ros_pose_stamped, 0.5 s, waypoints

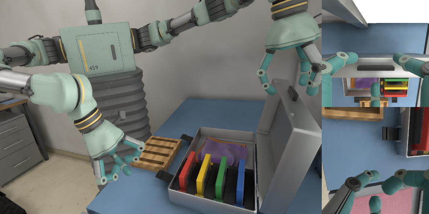R 546 9 897, 4 34 -94, 94 29 14, 10, tips 0 0 146, 17 10 108, -16 9 108. L 642 407 1069, 12 14 -98, 97 -21 9, 69, tips 0 42 146, 37 -21 146, -37 -22 146. Base. Camera 943 16 1204, -91 23 -35, 29 95 -11
right_pose: {position: {x: 0.5457, y: 0.0090, z: 0.8967}, orientation: {x: -0.574, y: -0.800, z: -0.152, w: 0.086}}
right_gripper: {position: 0.0096}
right_thumb: {thumb_x: 0.0000, thumb_y: 0.0004, thumb_z: 0.1464}
right_index: {index_x: 0.0165, index_y: 0.0099, index_z: 0.1079}
right_middle: {middle_x: -0.0163, middle_y: 0.0092, middle_z: 0.1079}
left_pose: {position: {x: 0.6416, y: 0.4071, z: 1.0694}, orientation: {x: -0.771, y: -0.630, z: -0.091, w: 0.016}}
left_gripper: {position: 0.0694}
left_thumb: {thumb_x: 0.0000, thumb_y: 0.0425, thumb_z: 0.1462}
left_index: {index_x: 0.0369, index_y: -0.0211, index_z: 0.1464}
left_middle: {middle_x: -0.0372, middle_y: -0.0217, middle_z: 0.1463}
base: {forward: 0.0000, left: 0.0000, turn_left: 0.000}

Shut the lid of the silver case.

right_pose: {position: {x: 0.5459, y: 0.0091, z: 0.8967}, orientation: {x: -0.574, y: -0.800, z: -0.151, w: 0.086}}
right_gripper: {position: 0.0099}
right_thumb: {thumb_x: 0.0000, thumb_y: 0.0002, thumb_z: 0.1464}
right_index: {index_x: 0.0166, index_y: 0.0100, index_z: 0.1078}
right_middle: {middle_x: -0.0163, middle_y: 0.0093, middle_z: 0.1078}
left_pose: {position: {x: 0.6353, y: 0.3998, z: 1.0457}, orientation: {x: -0.772, y: -0.631, z: -0.075, w: 0.012}}
left_gripper: {position: 0.0698}
left_thumb: {thumb_x: 0.0000, thumb_y: 0.0426, thumb_z: 0.1461}
left_index: {index_x: 0.0375, index_y: -0.0212, index_z: 0.1462}
left_middle: {middle_x: -0.0374, middle_y: -0.0217, middle_z: 0.1463}
